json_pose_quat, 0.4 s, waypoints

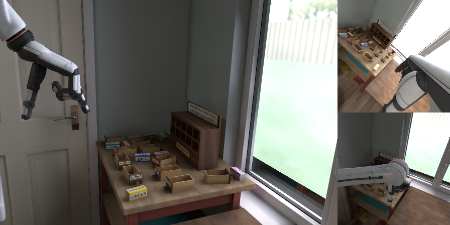R 342 -371 407, 0 0 -100, 100 0 0, 97, tips 21 -16 175, 22 143 178, 9 62 106, -14 57 94, -30 54 88. Base. Camera 187 -1165 600, 54 81 -25, 84 -54 3
{"arm": {"position": [0.342, -0.371, 0.407], "rotation": [0.000, -0.707, -0.707, -0.001], "gripper": 0.097, "thumb": [0.021, -0.016, 0.175], "index": [0.022, 0.143, 0.178], "middle": [0.009, 0.062, 0.106], "ring": [-0.014, 0.057, 0.094], "little": [-0.030, 0.054, 0.088]}, "base": [0.000, 0.000, 0.000]}

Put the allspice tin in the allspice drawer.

{"arm": {"position": [0.343, -0.370, 0.406], "thumb": [0.021, -0.015, 0.175], "index": [0.022, 0.148, 0.176], "ring": [-0.014, 0.057, 0.095], "little": [-0.029, 0.055, 0.085]}, "base": [0.064, 0.040, -0.060]}
